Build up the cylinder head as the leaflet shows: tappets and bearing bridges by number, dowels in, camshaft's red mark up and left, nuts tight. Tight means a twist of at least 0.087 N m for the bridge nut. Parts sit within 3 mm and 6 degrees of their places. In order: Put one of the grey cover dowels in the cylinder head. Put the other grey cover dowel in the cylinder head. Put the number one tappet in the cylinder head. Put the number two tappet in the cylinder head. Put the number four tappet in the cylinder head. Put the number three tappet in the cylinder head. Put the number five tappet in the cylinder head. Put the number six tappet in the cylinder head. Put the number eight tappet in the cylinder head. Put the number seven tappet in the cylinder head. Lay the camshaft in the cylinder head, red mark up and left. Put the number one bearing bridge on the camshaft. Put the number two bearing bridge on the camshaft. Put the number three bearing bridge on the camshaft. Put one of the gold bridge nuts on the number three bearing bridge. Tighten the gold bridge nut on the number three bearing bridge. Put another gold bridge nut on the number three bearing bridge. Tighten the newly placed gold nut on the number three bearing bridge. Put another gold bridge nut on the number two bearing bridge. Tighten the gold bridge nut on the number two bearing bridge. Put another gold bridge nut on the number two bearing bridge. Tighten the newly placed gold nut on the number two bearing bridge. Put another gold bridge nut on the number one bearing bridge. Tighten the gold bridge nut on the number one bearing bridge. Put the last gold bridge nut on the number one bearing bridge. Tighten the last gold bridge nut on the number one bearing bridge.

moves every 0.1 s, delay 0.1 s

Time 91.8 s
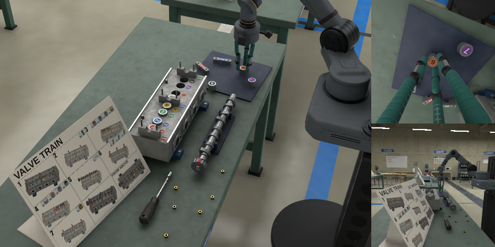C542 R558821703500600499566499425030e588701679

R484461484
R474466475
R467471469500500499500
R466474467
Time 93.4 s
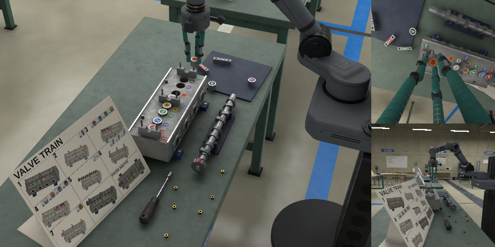C542 R503777649501600500565499424030e558695641

R469525471
R475533477
R485532487
R494527495
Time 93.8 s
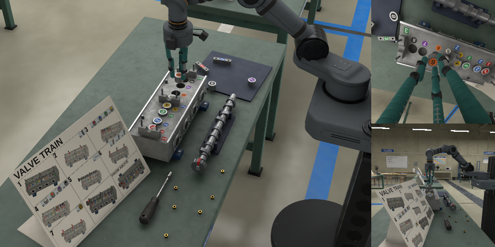C542 R491789637502600500565499424030e547704634

R499515500
hold
hold
hold
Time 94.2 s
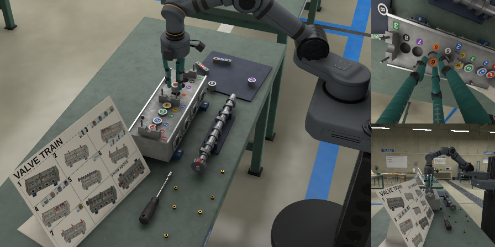C542 R490794636501600500566499424030e547705635

R500507501
R500513501
R500512501500501501500
R500509500
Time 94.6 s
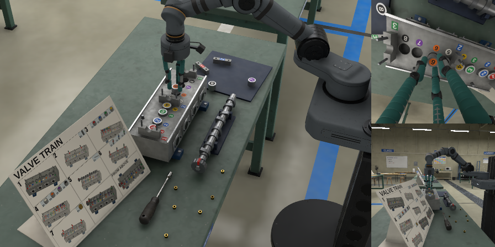C542 R490798636501600500565499424030e546706635

R501509500
R500511500
R500507500
hold
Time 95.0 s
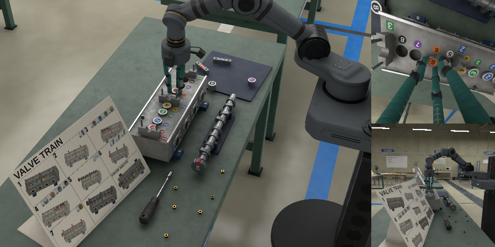C542 R490801636500600500565500424030e546707635

hold
R500502500500500500510
R500502500500500500505
hold
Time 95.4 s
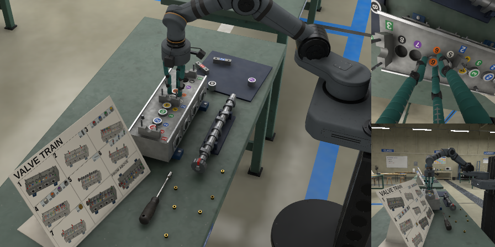C542 R490802636500600500565500424033e546707635

hold
R501490501
R503473503500499500500
R509462510500498500516
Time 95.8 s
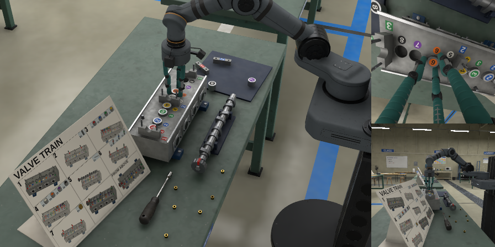C542 R491799637500600500565500424035e548705635

R519462521500497499500
R527470531500496499500
R531479537500495499500
R534487539500495499500
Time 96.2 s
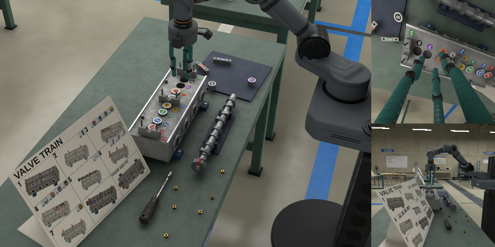C542 R499784647499600500569500428051e558696642

R535494540500495499500
R534504539500495499500
R532516536500495499500e521500522
R527530530500496499500e514505520
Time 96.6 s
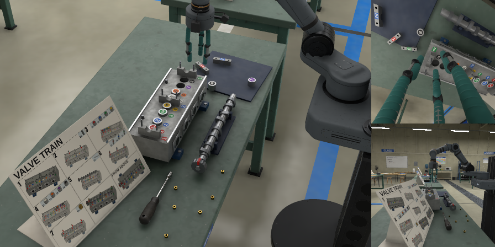C542 R512782663500600500574500433051e568692650

R520541522500497499500e504511517
R511545513
R506544507
R503538503
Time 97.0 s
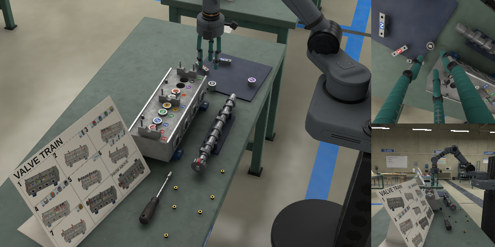C542 R521801674501600499577499436051e569698658

R502532502
R500522501
R500509500
hold
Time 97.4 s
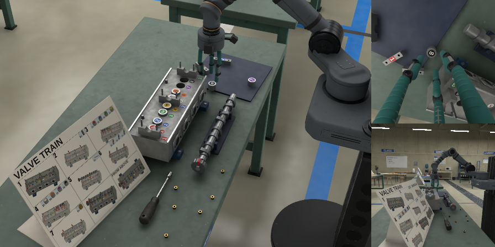C542 R522813674501600499577499436051e565703660

hold
hold
R499511501500499500500
R499521501
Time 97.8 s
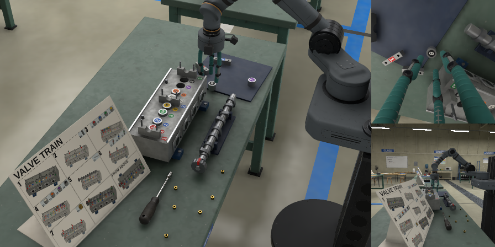C542 R522813674501600500577499436051e566703660

R499520501
R500514500
R500507500
hold
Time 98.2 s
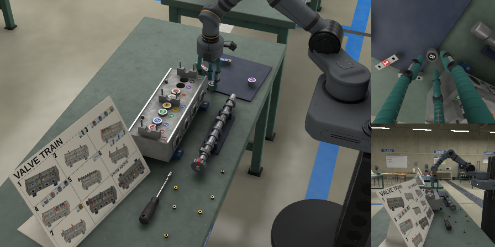C542 R522821675501600499578499437051e562707661

hold
R500500500500500500479
hold
hold
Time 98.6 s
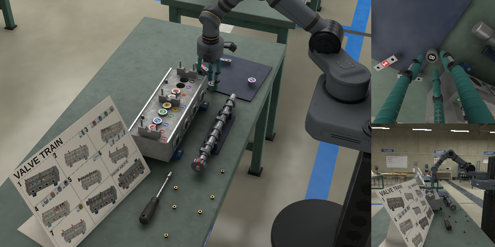C542 R522822674501600500578499437047e562708661

hold
hold
hold
hold
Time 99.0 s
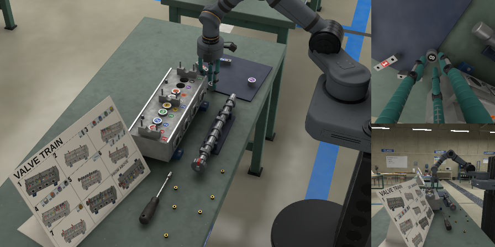C542 R522822675501600500578499437037e562708661

R500500500500500500493
R500500500500500500504
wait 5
R500482500
R500464500
R500453499
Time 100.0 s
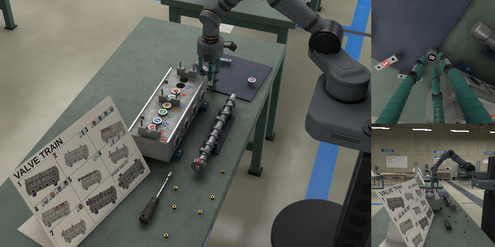C542 R522819675501600500578499437037e563706661

R498449498500498500500
R495449496500495500500
R491450493500491499500
R484455487500485499500
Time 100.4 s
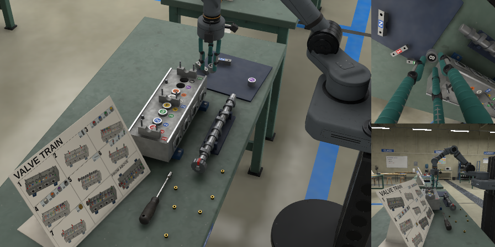C542 R520794673500600500581500441037e571694656

R478462482500479499500
R474472479500475499500
R472480478500474500500
R472486478501473500500
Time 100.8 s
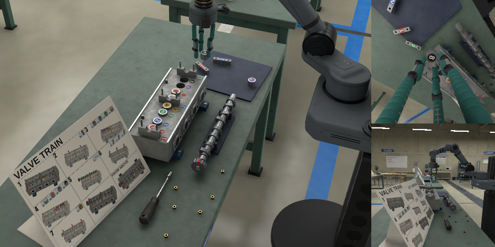C542 R512780666500600500594499466037e567693651

R472491479501473500500
R473505479500475500500
R477520482500478500500
R485528489500486501500
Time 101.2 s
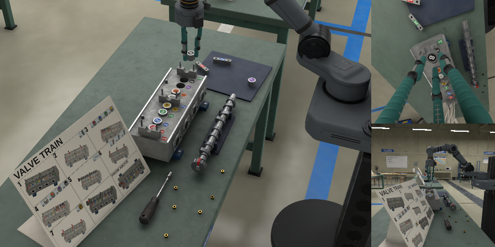C542 R499779656501600500600499509037e555699644

R494530495500494501500
R499529500
R500525501e499511505
R500515500
